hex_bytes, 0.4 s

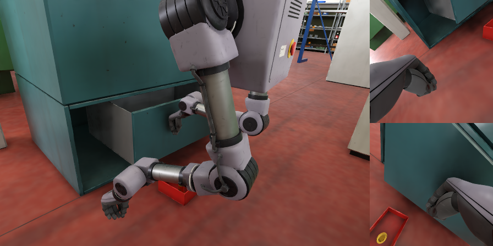R -23 533 1049, 3 100 -3, -77 4 63, 0, tips 14 43 123, 21 52 126, 5 51 125, -11 51 122, -29 52 110. L -196 641 599, 7 100 -5, 74 -8 -67, 0, tips 15 -43 124, 21 -53 125, 5 -50 125, -11 -51 122, -29 -52 109. Base. Camera 858, 2 41 91, 100 -5 0

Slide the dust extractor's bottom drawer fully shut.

7D3A907E57ED7EE834FEC80080080080180D807800800800800800800800800800800800800800800800FFF8008008008008008008008008008008008008008008007FC8017FF
